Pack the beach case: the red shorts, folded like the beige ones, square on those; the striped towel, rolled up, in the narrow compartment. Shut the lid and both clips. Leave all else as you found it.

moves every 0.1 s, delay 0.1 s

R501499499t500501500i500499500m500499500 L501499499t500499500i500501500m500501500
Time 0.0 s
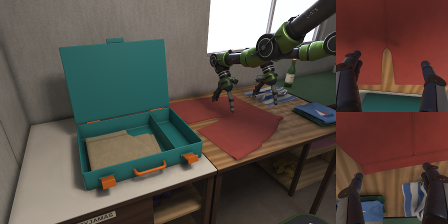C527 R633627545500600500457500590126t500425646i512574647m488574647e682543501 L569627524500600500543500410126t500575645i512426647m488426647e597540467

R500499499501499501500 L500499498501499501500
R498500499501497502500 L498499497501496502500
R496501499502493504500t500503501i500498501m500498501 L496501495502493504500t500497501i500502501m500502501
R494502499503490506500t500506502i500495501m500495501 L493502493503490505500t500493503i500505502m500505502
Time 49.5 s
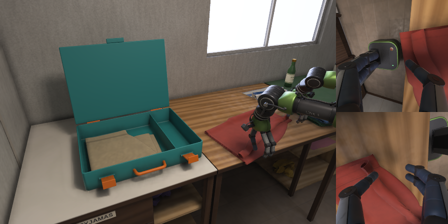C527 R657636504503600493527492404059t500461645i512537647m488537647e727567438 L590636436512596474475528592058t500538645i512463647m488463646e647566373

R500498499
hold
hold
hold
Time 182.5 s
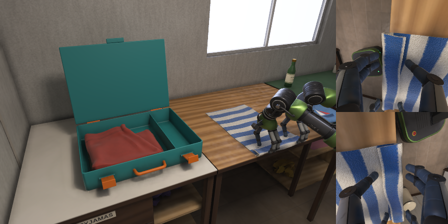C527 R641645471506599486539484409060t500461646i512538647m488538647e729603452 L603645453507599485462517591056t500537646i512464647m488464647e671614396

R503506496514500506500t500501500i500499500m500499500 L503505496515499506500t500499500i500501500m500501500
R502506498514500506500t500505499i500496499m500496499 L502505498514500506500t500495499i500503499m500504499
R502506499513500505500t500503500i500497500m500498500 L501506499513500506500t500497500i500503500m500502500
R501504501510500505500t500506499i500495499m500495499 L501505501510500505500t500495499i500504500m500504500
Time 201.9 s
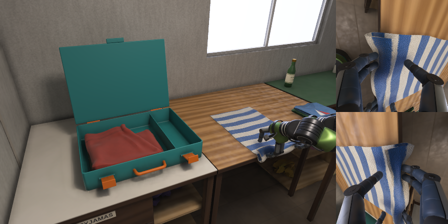C527 R642646468480586547534551421040t500471645i512528647m488529647e745613440 L602645453483590541464456582054t500534645i512463646m488463646e693622378

R503498496516500507500 L504498494514500506500t500490498i500509499m500509499
R503499496516500507500t500504499i500497499m500497499 L504499494513500505500t500499500i500501500m500501500
R503499495515500507500t500501500i500498500m500498500 L503500495511500505500t500493499i500506499m500506499
R503499495515500507500t500504499i500496499m500497499 L503500495510500505500t500502501i500503500m500503500
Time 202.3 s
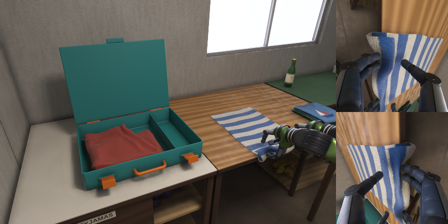C527 R643645466473573562529568433038t500473645i512527646m488528646e748614438 L603645452477581555468441574046t500529645i512466646m488466646e699622374

R503500495514500506500t500501500i500498500m500498500 L503501495509500504500t500498500
R503500496511500505500t500505499i500496499m500496499 L502500496507500503500t500490498i500509499m500509499
R503500497508500503500t500501501i500498501m500498501 L502500498t500498501i500504501m500504501
R502501499t500502500i500498500m500498500 L502501499499500500500t500501501i500504501m500504501
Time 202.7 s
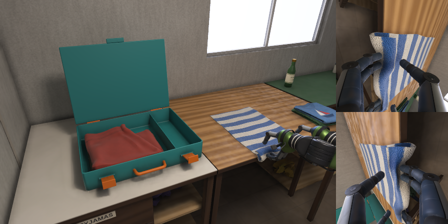C527 R643645465468561573524579444032t500476644i512525646m488525646e749614436 L604645450474574562471433568034t500523644i512472646m488472646e704622372

R502502499501500500500t500509498i500492499m500493499 L502501499497500499500t500499500i500503500m500503500
R501502500499500500500t500501500i500499500m500499500 L501502500496500498500t500490497i500507498m500507498
R501502500t500507498i500493498m500494499 Lt500499500i500502500m500501500
R501501500499500500500t500497502i500501501m500500501 L501500501498500499500t500504502m500501501
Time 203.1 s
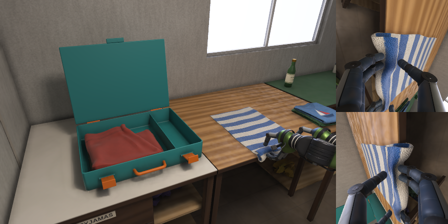C527 R644645465468559574524580446024t500480644i512521646m488521646e749614436 L604646450475576560470435570026t500519643i512476646m488476646e704622372

Ri500501501
Lm500500501
Rt500498500i500501501m500501501 L501500500
Rt500499500i500501501m500501501 Lt500501500
Li500501501
Ri500501500
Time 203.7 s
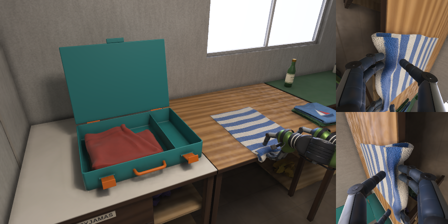C527 R644646464468560573524580445027t500478646i512522647m488522647e749614436 L604646450475577559469436571033t500525646i512475647m488475647e703622373

R501500501498500499500 L501500501498500500500i500500501
R501500502496500498500 L500500503495500498500
R500499503492500496500 L499500505491500497500t500501500i500499500m500499500
R500499504488500495500 L499500505487500495500i500499499m500498499
R500499504485500494500t500501500i500499500m500499500 L499500504485500494500t500500499i500501499m500500499
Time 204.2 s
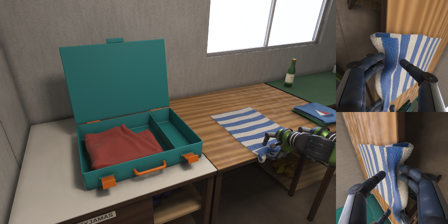C527 R644646465470565569526576440027t500478646i512522647m488522647e748614436 L604646450477582553468442575034t500526646i512474647m488474647e700622374

R500500504483500493500i500498499m500499499 L499500504485500493500
R499500503482500493500t500503499i500497499m500496499 L500500502486500494500t500497499i500502499
R499500503482500492500t500501500m500498500 L500500502486500494500t500493498i500506498m500505499
R499499503482500492500t500502500m500498500 L500500501487500495500t500500501i500501500m500500501
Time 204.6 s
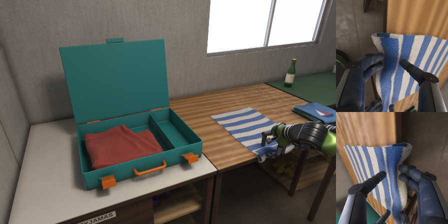C527 R643646466475579556531562428025t500479645i512521646m488521647e748614438 L603647451484590540464457583034t500525645i512474647m488474646e695622377

R499499503482500492500t500505499i500496499m500496499 L501500501488500495500t500494499i500506499m500506499
R500499503482500493500t500501500i500499500m500498500 L501499501488500495500t500500501i500502501m500502500
R500499503482500493500m500499500 L501499501489500495500t500494498i500504499m500505499
R500499503482500493500t500500501m500499500 L501499501489500496500t500486495i500511497m500512497
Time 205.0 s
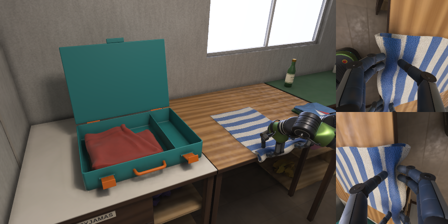C527 R643647466484591538536541416019t500482645i512519646m488518646e744612440 L603647451490596525462473588025t500520645i512478646m488478646e689621380

R500499503482500492500t500504499i500497500m500496499 L501500500490500496500t500479491i500517494m500517494
R500500502483500493500t500507498i500495499m500494498 L501499500490500496500t500484493m500514495
R500499502486500494500t500505498i500496499m500496499 L501499501492500497500t500493498i500510498m500509498
R501500501491500496500t500502500i500498500 L500498501495500498500t500500502i500506499m500504500
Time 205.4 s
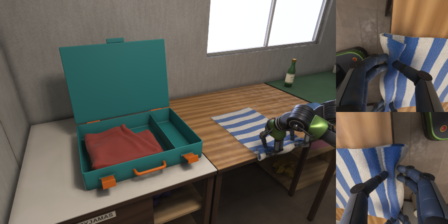C527 R643647467494599515539516409013t500486644i512517646m488515646e738609445 L604647451496599511461488591005t500507639i512484645m488486644e683619385

R501499501495500498500 L501499501t500503503i500504500m500502501
Rt500499500i500501500m500500501 Lt500503502i500503499
Rt500499500 Lt500503502i500502500m500501500
Rt500499501 Li500501500
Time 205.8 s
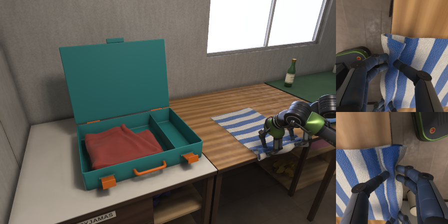C527 R643647467496600508540509409012t500486644i512516646m488515646e737609445 L604647451497600508460491591008t500510643i512484646m488486645e682619386

R501500500 Lt500502501m500499500
Rt500499501 Lt500502501m500499501
Lt500502501i500500501
R501500500 Lt500502501m500499501
hold
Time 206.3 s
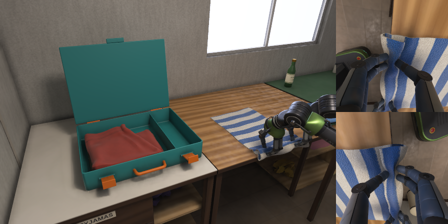C527 R643647467496600509539509409014t500485645i512517646m488516647e737609445 L604647451497600508461491591013t500514645i512484646m488484646e682619386

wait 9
Ri500500501
hold
hold
Rm500500499 L501499500499500500500t500501500i500499500
R500500501499500500500t500498501i500499500 Lt500502500
R500499501498500499500i500498500 L501499501498500499500t500503500
R500498501497500499500t500499500i500497499m500498500 L501498501497500499500t500500501i500502500m500502500
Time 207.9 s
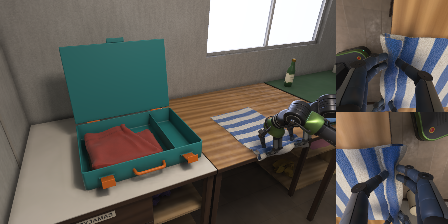C527 R642647467496600508539509409014t500485645i512517647m488516646e737609446 L604647451497600507461492592016t500516645i512483647m488484647e682619386

R501498501496500499500t500504499i500497499 L501498501496500498500t500496499i500504499m500503499
R500498501496500499500t500508497i500494498m500494499 L501497500496500498500t500490496i500508497m500508497
R500498502496500498500t500514494i500489496m500490496 L500497500497500499500t500483492i500514495m500514495
R500498502496500498500t500519491i500484494m500485494 L501498500497500499500t500481490i500517493m500516493
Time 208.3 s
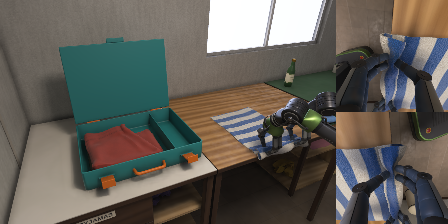C527 R642647467499600503540503408005t500490643i512513645m488512646e735608447 L604647451500600502460498592005t500510643i512487645m488487645e679618388

R501498502496500498500t500518490i500484493m500484493 L501498501497500499500t500483491m500515493
R501498502496500499500t500517491 L500498502496500498500i500515494m500515494
R501498502496500499500 L500498502496500498500t500484492
R500499503496500499500 L500498503496500499500
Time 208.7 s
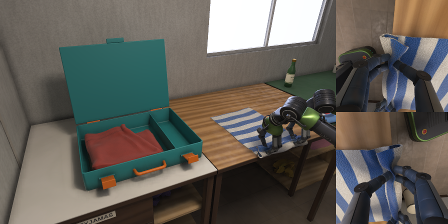C527 R642646468500600499540499408001t500493642i512511645m488511645e734607448 L603646451501600498460502592003t500509642i512489645m488489645e678618389

R500499502497500499500 L501499502497500499500
R500499502498500499500 L500499502
L500499501499500500500
R501499501
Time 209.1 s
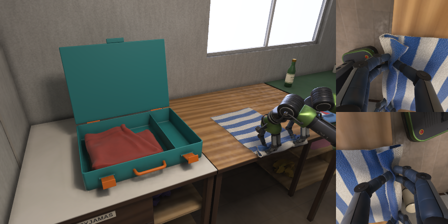C527 R642646468502600495540495408001t500493642i512511645m488511645e733606449 L603646452503600495460506592003t500509642i512489645m488489645e676617391

hold
hold
R502497500501500501500 L501496500501500500500
R502494499503500501500 L501493499503500501500
R502488499505500502500 L501487499505500502500
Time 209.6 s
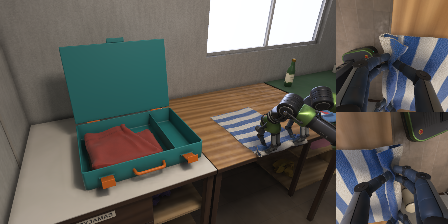C527 R642646468502600495540495408001t500493642i512511645m488511645e733606449 L603646452503600495461506592003t500508642i512489645m488489645e676617391

R501481499507500503500 L501481499506500503500
R501474500508500504500 L501474500508500504500t500483492
R501469500510500504500 L501470500510500504500m500515494
R501467501510500504500i500485494m500485494 L501467501510500504500i500515493
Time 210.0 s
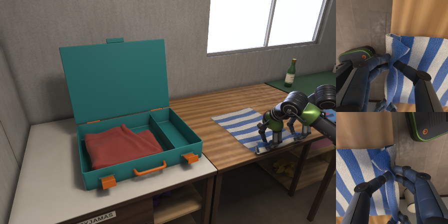C527 R642640468499600502540503408000t500493642i512511645m488511645e733606447 L603640452500600502460498592002t500509642i512489645m488489645e677617390

R500467503510500504500 L500467503510500504500t500483491
R499470504508500503500t500517491 L499470504508500504500i500516493m500515493
R499474504506500503500 L499474504506500503500
R500480503505500502500 L500479504505500502500
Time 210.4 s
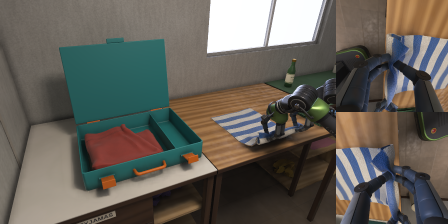C527 R641629469494599514539515409000t500493643i512510645m488510645e733606445 L603629453495599514461485591002t500509643i512489645m488490645e677617389

R501485503 L500485503
R501491501502500501500 L501491501502500501500
hold
hold
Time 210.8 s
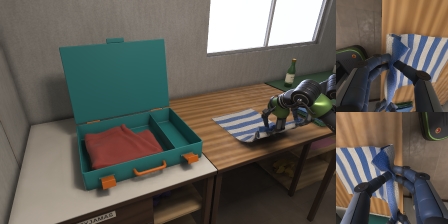C527 R641623471492598518539520410000t500493643i512509645m488510645e732606445 L602623454493598518461481590002t500509643i512489645m488490645e676617389

hold
L501499500
hold
R501497502501500500500 L500496502501500500500
R500494504502500501500 L500493503502500501500
R499489507504500502500 L499489506504500502500
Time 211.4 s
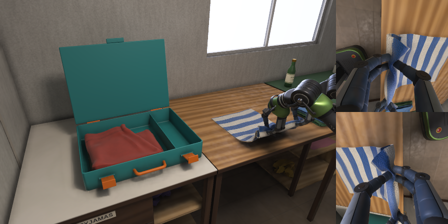C527 R641623471492598519539521410000t500493643i512509645m488510645e732606445 L602623454493598519461480590002t500509643i512489645m488490645e676617389

R498486509505500502500 L498486508505500502500
R496482511506500503500 L496482512506500503500
R495479514507500503500 L495479515507500503500
R494476517508500504500 L494476518509500504500
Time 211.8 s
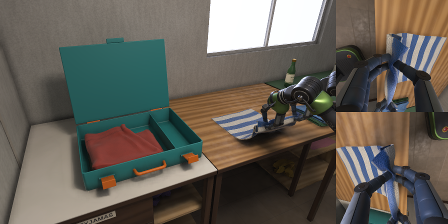C527 R639618474489596525538527412000t500493643i512509645m488510645e731605445 L600618458490596524462474589002t500509643i512490645m488490645e674616390

R493473521510500504500 L492473521510500504500
R491469524511500505500m500485494 L491469524511500505500
R490466527512500505500 L490466527511500505500
R489465529512500505500i500486494 L489465529512500505500
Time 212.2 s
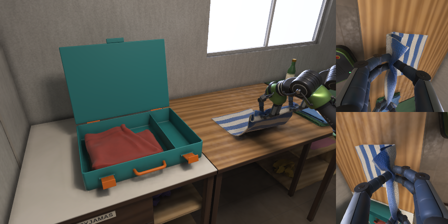C527 R636608482484592536537539416000t500493643i512509645m488509645e729603446 L597608466485592536463462585002t500509643i512490645m488490645e671615393

R489465530512500505500t500518490 L489464530512500505500t500482490
R489465530512500505500m500486493 L488465530512500505500
R489465530512500506500 L488465530512500505500
R489465530512500505500 L488465530512500506500
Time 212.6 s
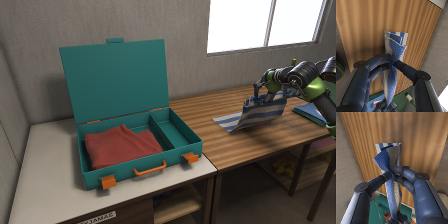C527 R631596493479585548534553422000t500492643i512509645m488509645e725600448 L592596477480585548466448578002t500509643i512490645m488490645e666612397

R489466531511500505500 L488466531512500506500i500514494
R488466532511500505500 L489466531512500505500
R488467532511500505500 L488466531511500505500
R488467532511500505500m500486494 L488466532511500505500
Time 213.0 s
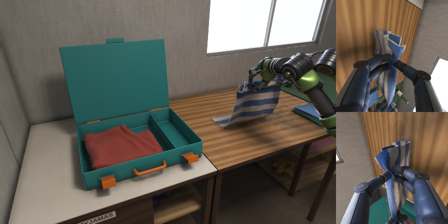C527 R626584504474576559530564430000t500492643i512508645m488508645e721597451 L587584488475577559470436570002t500510643i512490644m488490644e661608402

R488467532511500505500 L488467532511500505500
R488468532511500505500 L488468533511499505500
R488469533512500505500 L487469533512499505500m500514494
R487470534512500506500 L487470534512500505500
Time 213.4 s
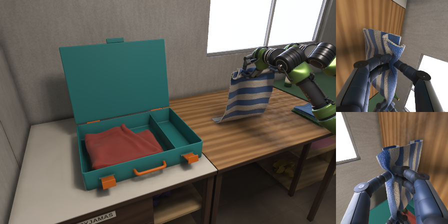C527 R621573516471567569526575439000t500492643i512508644m488508645e717592455 L582573500471567568473426561002t500510643i512491644m488490644e657603408

R487471536512500506500 L486472535513500506500
R486473537511499505500t500519490 L486473536511500505500
R486474537509499504500 L486474537509500504500
R486475538507500503500 L486474538507500503500
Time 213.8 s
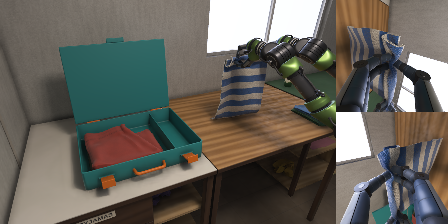C527 R615562530467554578522584451000t500492643i512508644m488508645e713586461 L576562514467554577478416550002t500510643i512491644m488491644e652595416

R486475538507500504500 L486475538507500503500
R486477539507500504500 L485477539507499503500
R486479539507500503500 L485479539507499503500
R485483540507500503500 L485483541508500504500
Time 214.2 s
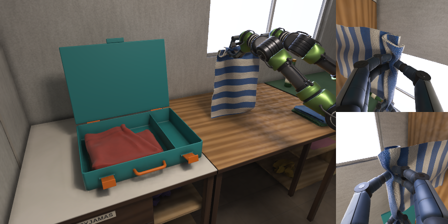C527 R610554543465547581518588457000t500492643i512508644m488508645e710579466 L571555526466548581481412544002t500510643i512491644m488491644e649588422

R484487542507500503500 L485487542508500504500
R485493540506499503500 L485492540507500503500
R486496538504499503500 L485496536505499502500
R488498533503499502500 L488498532
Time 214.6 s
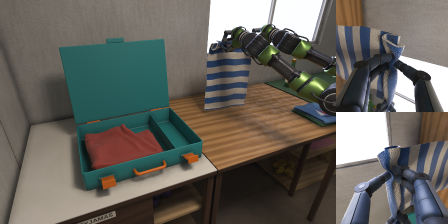C527 R603550557464539585516592464000t500492644i512508644m488508644e705569474 L564551541465540585484408536002t500510643i512491644m488491644e645577429

R490498529503500501500 L490498528502500501500
R493498524502500501500 L493498523502500501500
R494499520502500501500 L494498519502500502500
R496499514 L496498514502499502500
